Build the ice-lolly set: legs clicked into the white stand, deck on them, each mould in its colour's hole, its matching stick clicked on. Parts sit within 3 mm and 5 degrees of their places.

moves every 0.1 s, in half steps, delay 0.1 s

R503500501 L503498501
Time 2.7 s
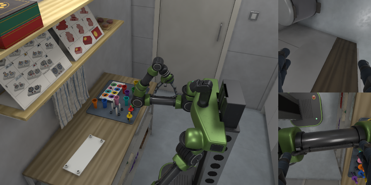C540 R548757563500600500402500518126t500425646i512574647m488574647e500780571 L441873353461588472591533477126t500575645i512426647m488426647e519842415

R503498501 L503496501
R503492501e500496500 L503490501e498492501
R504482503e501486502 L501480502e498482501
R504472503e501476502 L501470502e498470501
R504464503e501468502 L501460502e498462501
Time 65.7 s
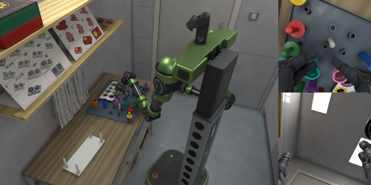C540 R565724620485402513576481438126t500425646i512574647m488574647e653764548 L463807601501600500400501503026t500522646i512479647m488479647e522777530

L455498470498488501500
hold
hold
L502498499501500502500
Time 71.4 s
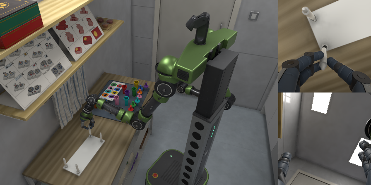C540 R565724620485402513576481438126t500425646i512574647m488574647e653764548 L410811527502600499422501437004t500512645i512490647m488491646e502776512

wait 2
L502498499
hold
L502504499
L500516500
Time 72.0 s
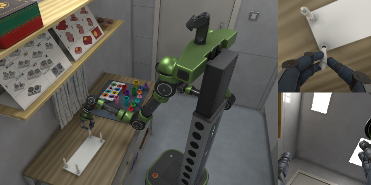C540 R565724620485402513576481438126t500425646i512574647m488574647e653764548 L410811527502600499422501437004t500512645i512490647m488491646e502776511

L500526500
L502530499
L502526499
L502524499
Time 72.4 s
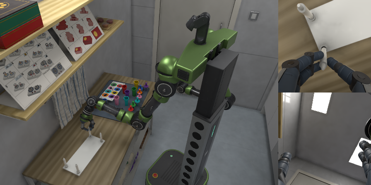C540 R565724620485402513576481438126t500425646i512574647m488574647e653764548 L410815527502600499422501437004t500512645i512490647m488491646e502776511

L503518501
hold
hold
hold
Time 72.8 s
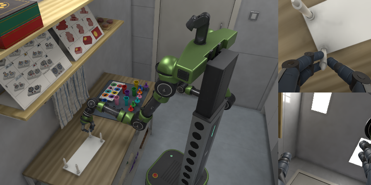C540 R565724620485402513576481438126t500425646i512574647m488574647e653764548 L410819527502600499422501437004t500512645i512490647m488491646e503776511

Lt500498499i500502499m500501500
Lt500499500i500501500
Lt500501500i500499500m500499500
Lt500503500i500498500m500498500
Lt500504500i500496500m500496500
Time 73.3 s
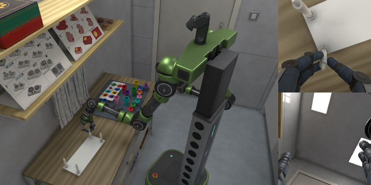C540 R565724620485402513576481438126t500425646i512574647m488574647e653764548 L410819527502600499422501437005t500513645i512489647m488491646e503776511

Lt500505500i500495500m500495500
Lt500505500i500494500m500493500
Lm500494500
hold
